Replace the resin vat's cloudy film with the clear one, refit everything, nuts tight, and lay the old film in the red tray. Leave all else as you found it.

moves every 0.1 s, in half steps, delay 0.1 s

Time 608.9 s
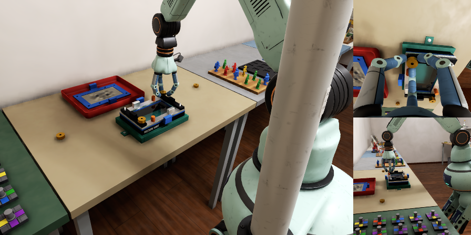C534 R498612455501600499533499406025t500479646i518510647m482511647e530486405

Rt500505500i499500500m501499500
R500500500500504500500t500503498i495497497m505497497
R500500500500512500500t500506497i490494495m511494495
R500500500500550500500t500507496i489494494m511494494
R500500500500594500500i490495495m510494495
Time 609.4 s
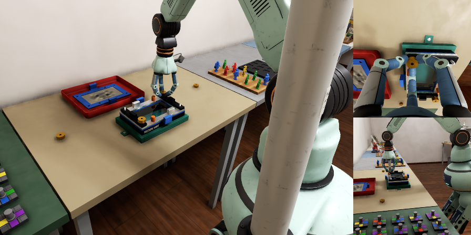C534 R498612455501600499523499403021t500482646i516508646m484510647e530486405

R500500500500614500500i489495495
R500500500500616500500t500508496i487495494m511493494
R500500500500616500500t500509496i486494494m512492494
R500500500500616500500t500510496i485494493m513492493
R500500500500618500500
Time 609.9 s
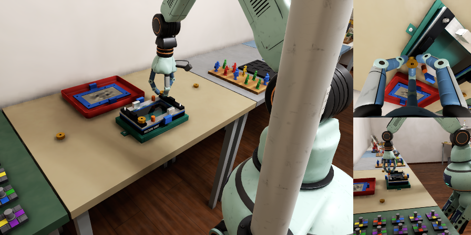C534 R498612456501600499426500433020t500482646i516508646m485509646e530486405

R500500500500618500500
R500500500500616500500
R500500500500618500500
R499500499500618500500
R499500499500618500500
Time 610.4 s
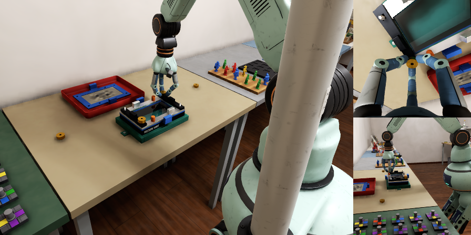C534 R498612456501600499407501538020t500482646i516508646m485509646e530486405

R500500500500618500500
R500500500500618500500
R499500499500618500500
R499500499500616500500
R499500501500616500500
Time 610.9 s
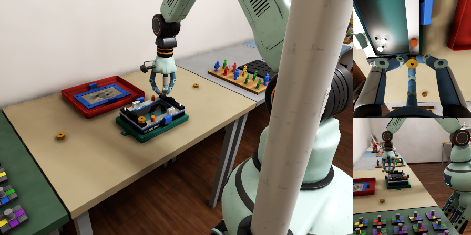C534 R498612455501600499494501600020t500482646i515509646m484509646e530486405

R499500501501618501500
R500500500501616501500
R500500500500618500500
R499500501500616500500
R499500501500618500500
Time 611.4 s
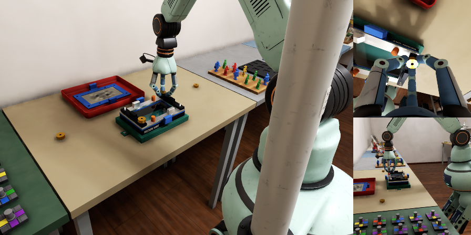C534 R498612455500600499586500550020t500482646i515509646m484509646e530486405

R500500500500618500500i487492493m514494493
R500500500500618500500
R500500500500618500500
R500500500500610500500
R500500500500568500500
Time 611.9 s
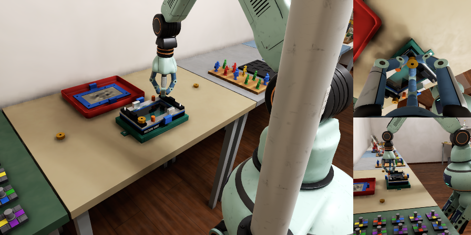C534 R498612455500600499583500445020t500483646i516508646m485510646e530486405

hold
hold
hold
Rt500505498i493497497m507496497
R500498500500490500500t500501500i499500500m501500500
R500498500500448500500t500498500i502501500m498501500
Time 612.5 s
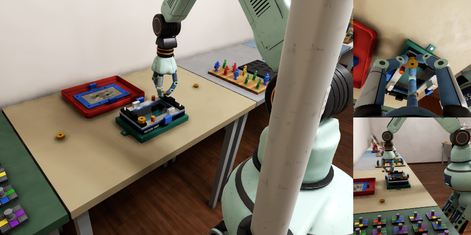C534 R498612455500600499572500430021t500482646i516509646m485510647e530486405

R501500501500406500500t500496500i503502500m497502500
R500500500500388500500
R500500500500382500500
R500500500500382500500t500499500m498501500
R500500500500384500500t500499500
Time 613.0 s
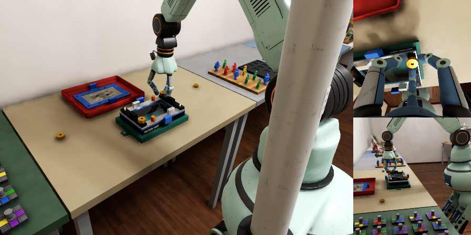C534 R498612455500600499599500516028t500478647i519511647m482512647e530486405

R500500500500384500500
R500500500500382500500t500499500m499500500
R500500500500382500500i501501500
R499500501500382500500
R499500501500380500500
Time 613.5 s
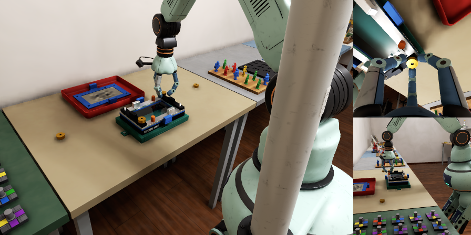C534 R498612455501600499529501596030t500477647i520511647m480512647e530486405

R500500500500384500500
R500500500500382500500
R500500500500382500500
R500500500500382500500
R500500500500384500500
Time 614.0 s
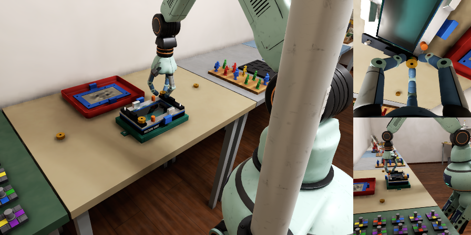C534 R498612456501600500427501568031t500477647i521512647m480512647e530486405

R500500500500382500500
R500500500500382500500
R500500500500382500500
R500500500500380500500
R500500500501382499500
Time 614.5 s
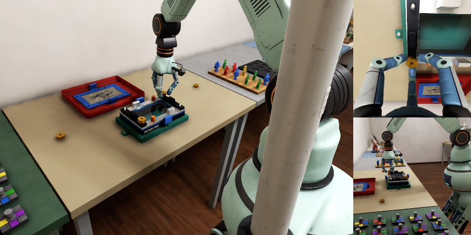C534 R498612456500600499407500464031t500477647i521512647m480512647e530486405

R500500500501382499500
R501500499500382500500
R501500499500382500500
R500502500500382500500
R500502500500390500500
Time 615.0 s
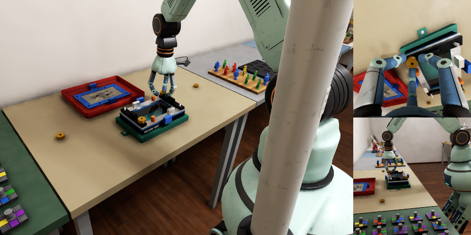C534 R498612455500600499504499400031t500477647i520512646m480512647e530486405

R500500500500432500500
R500498500500476500500
hold
hold
Rt500505500i496497500m504497500
R500500500500502500500
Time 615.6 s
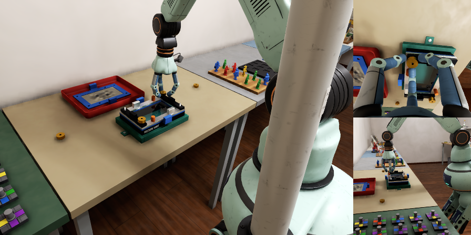C534 R498612455500600499534499406031t500477647i520512647m480512647e530486405

R500500500500504500500t500505500i496497500m505497500
R500500500500504500500t500505500i499500500m505497500
R500500500500504500500t500502499i497499499m503499499
R500500500500512500500t500505497i492496496m507496496
R500500500500552500500t500507496i489494494m510494494
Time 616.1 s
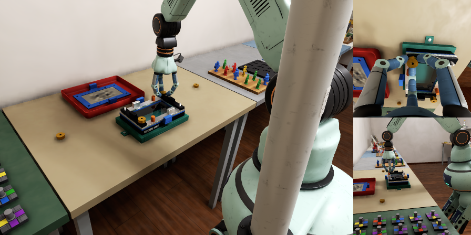C534 R498612455500600499530499405022t500482647i518510647m484510647e530486405

R500500500500594500500
R500500500500612500500t500507497m509493495
R500500500500618500500t500509496i488494494m510492494
R500498500500618500500t500510496i487493494m511491494
R500498500500616500500t500510495m512491493
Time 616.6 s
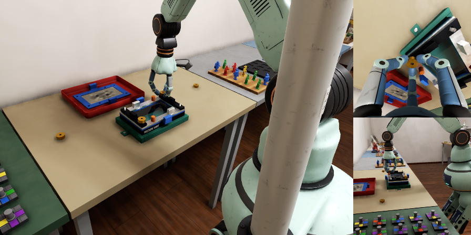C534 R498612456500600500442500418020t500482646i516509646m485509646e530486405

R500500500500618500500
R500500500500618500500
R500498500500620500500
R500498500500616500500
R500500500499616501500
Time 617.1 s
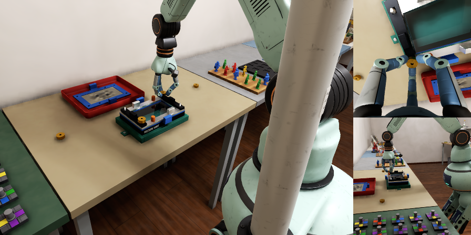C534 R498612456501600500401501517020t500482646i516509646m485509646e530486405

R500500500499616501500
R500498500500618500500
R500498500500620500500
R500500500500618500500
R500500500500618500500
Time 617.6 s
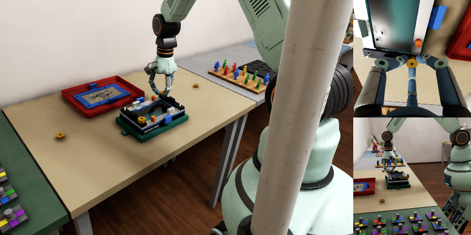C534 R498612456501600499471501596020t500482646i516509646m485509646e530486405

R499498499500618500500
R499500499500620500500
R500500500500618500500
R500498500500618500500
R499500501500616500500m512490493
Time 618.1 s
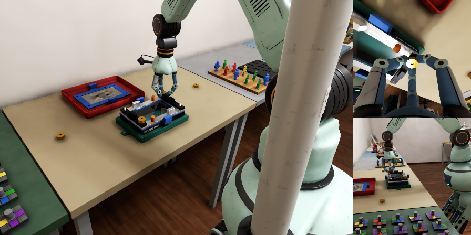C534 R498612455501600499573500568020t500482646i516509646m485509646e530486405

R499500501500618500500
R500498500501618499500
R500500500501618499500
R499500501500618500500
R499500501500610500500
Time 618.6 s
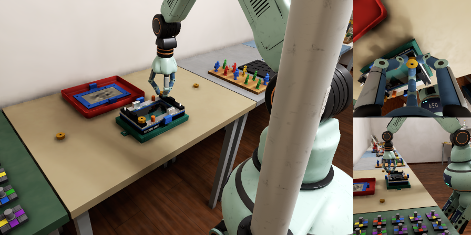C534 R498612455501600499593499463020t500482646i515509646m485509646e530486405

R499500501500568500500
R500500500500524500500
Ri489491494
Rt500509496i491493495m510492494
Rt500505498i495495497m506495497
R499498501t500502499i498499499m502498499
R499498501500490500500t500499500i501501500m499500500
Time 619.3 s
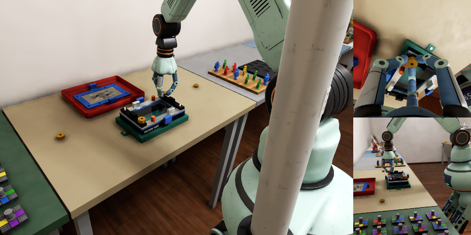C534 R498612455501600499570499429021t500482646i516509646m484509646e530486405

R500498500501448501500t500497500i502501500m498501500
R500500500500406500500t500497500i502501500m498501500
R500500500500386500500
R500500500500382500500i501501500m498502500
R500500500500384500500t500499500i501501500
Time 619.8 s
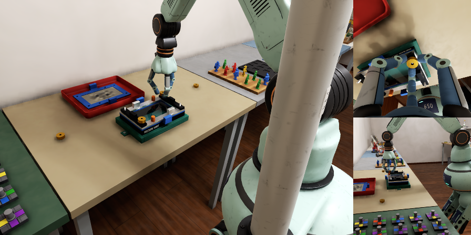C534 R498612456500600499600500492027t500478646i519511646m481510647e530486405

R500500500500382500500
R500500500500382500500t500499500i501500500
R500500500500382500500
R500500500500380500500i501500500
R500500500500380500500
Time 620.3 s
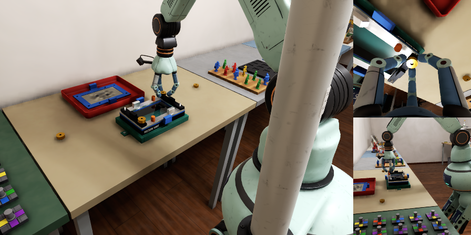C534 R498612456501600499550500587030t500477646i520512646m480511647e530486405

R500500500500384500500t500499500
R500500500500384500500
R500500500500382500500
R500500500499382499500
R500500500499382499500
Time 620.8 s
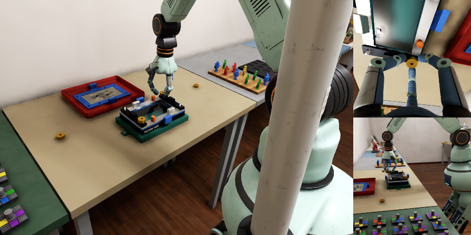C534 R498612456501600500444501583031t500476646i520512647m480511647e530486405

R500500500500382500500
R500500500500382500500
R500500500500380500500
R500500500500382500500
R500500500500382500500
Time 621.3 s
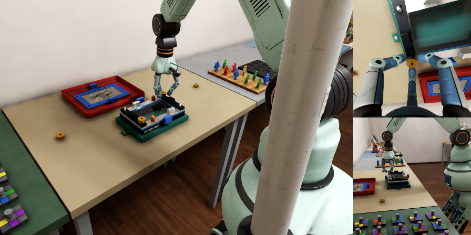C534 R498612456501600499401501484031t500476646i520512647m480511647e530486405

R500500500500384500500
R500500500500384500500
R500500500500382500500
R500500500500384500500
R500500500500384500500
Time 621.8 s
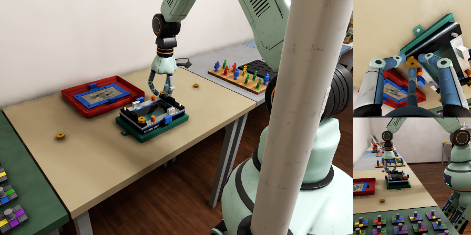C534 R498612456501600499471500404030t500476646i520512646m480511647e530486405

R500500500500390500500
R500500500500434500500
R500500500500478500500
hold
hold
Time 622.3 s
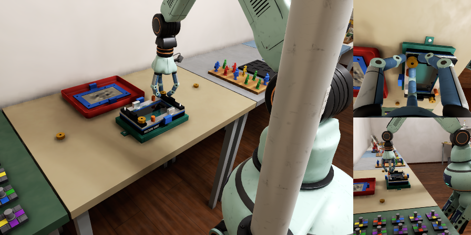C534 R498612456501600499534499406031t500476646i520512646m480511647e530486405

Rt500504500i496498500m505497500
R501502501500502500500
R501502501500504500500t500504500i496498500m505497500
Rt500504500i496497500m501499499
R500500500500502500500t500504500i500499500
R500500500500512500500t500502499i496498498m506497497
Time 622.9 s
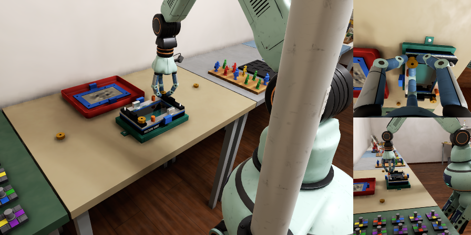C534 R498612456501600499532499405022t500481647i516510647m483510647e530486405

R500500500500550500500t500506497i490495495m512493495
R501500499500590500500t500508496i488493494m514491494
R500500500500608500500t500508496i487494493m513491493
R500500500501612499500t500509495i485495492m514490492
R500500500501614499500t500510495i484494492m516490491
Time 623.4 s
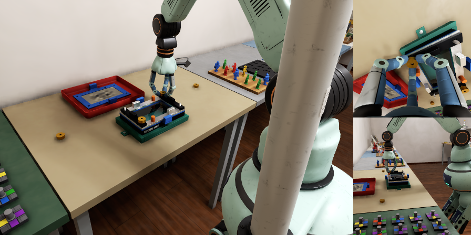C534 R498612456501600499465500406020t500482646i516508646m485509647e530486405

R500500500500614500500t500511495i483494492m516489491
R501500501500614500500
R501500501500614500500
R500500500500612500500
R500500500500612500500
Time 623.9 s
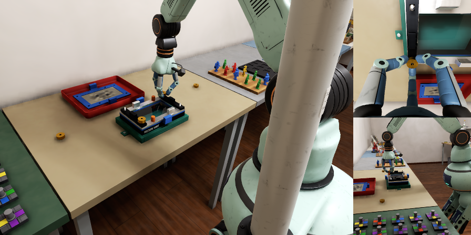C534 R498612455501600499401501487019t500483646i516508646m485509647e530486405

R501500501500612500500
R501500501500614500500
R501500501500612500500i482495491m516488491
R501500501500612500500
R501500501500612500500
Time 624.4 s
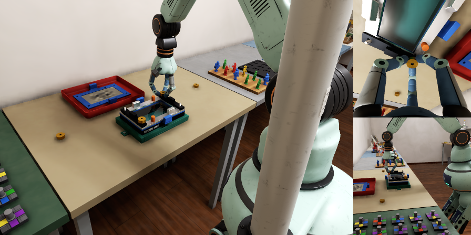C534 R498612455501600499441501581019t500482646i516508646m485509647e530486405

R501500501500610500500
R501500501500612500500
R501500501500614500500
R501500501500612500500
R501500501500614500500i481497491m515488491
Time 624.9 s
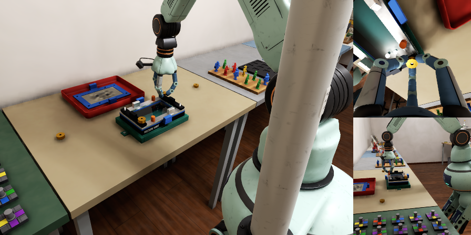C534 R498612456501600499542501591019t500482646i516507646m486509647e530486405

R500500500500614500500
R500500500500614500500
R501500501500612500500
R500500500501606499500i479500491m513485491
R500500500501566499500m511483491
